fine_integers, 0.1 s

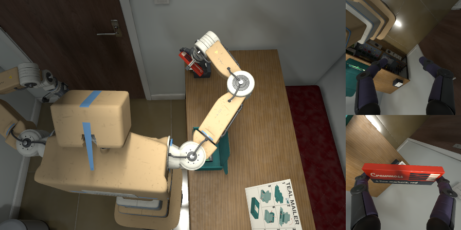R 536 -266 451, 36 17 -92, 54 76 35, 126, tips 0 -81 142, 0 80 142. L 319 297 404, 15 -15 -98, 71 71 0, 72, tips 0 45 146, 0 -44 147. Base. Camera -198 -256 1501, 39 6 -92, 9 -100 -3
53617,-26593,45095,9076,26735,4064,12610,0,-8090,14179,0,8043,14203,31931,29681,40382,11310,27217,-1175,7199,0,4458,14627,0,-4401,14653,0,0,0

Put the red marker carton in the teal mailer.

53002,-19452,45699,7122,27200,3322,12610,0,-6716,14755,0,5882,14943,31930,29679,40418,11308,27205,-1190,7237,0,4421,14625,0,-4451,14651,1,1,0
